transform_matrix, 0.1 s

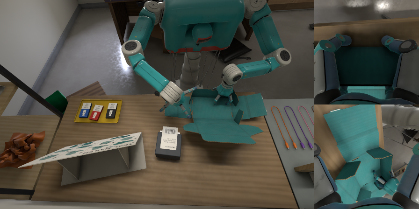R 497 -152 128, -42 19 -89, -38 85 36, 126, tips 0 -104 101, 104 0 101, 0 104 100, -104 0 100. L 426 109 14, 3 0 -100, -64 76 -2, 75, tips 0 43 123, 43 0 123, 0 -46 123, -42 0 123. Base. Camera 935 -213 810, -52 -6 -85, 0 100 -7
right matrix: -0.827 -0.379 -0.415 0.497 -0.486 0.853 0.191 -0.152 0.282 0.360 -0.889 0.128; gripper: 0.126; thumb: 0.000 -0.104 0.101; index: 0.104 0.000 0.101; middle: 0.000 0.104 0.100; ring: -0.104 0.000 0.100
left matrix: -0.764 -0.644 0.029 0.426 -0.644 0.765 -0.001 0.109 -0.021 -0.019 -1.000 0.014; gripper: 0.075; thumb: 0.000 0.043 0.123; index: 0.043 0.000 0.123; middle: 0.000 -0.046 0.123; ring: -0.042 0.000 0.123
base: 0.000 0.000 0.000

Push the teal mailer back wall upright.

right matrix: -0.827 -0.378 -0.417 0.498 -0.486 0.853 0.191 -0.152 0.283 0.361 -0.889 0.127; thumb: 0.000 -0.104 0.100; index: 0.102 0.000 0.103; middle: 0.000 0.103 0.102; ring: -0.103 0.000 0.101
left matrix: -0.764 -0.646 0.002 0.425 -0.646 0.764 -0.002 0.110 0.000 -0.003 -1.000 0.003; gripper: 0.084; middle: 0.000 -0.054 0.123; ring: -0.046 0.000 0.125
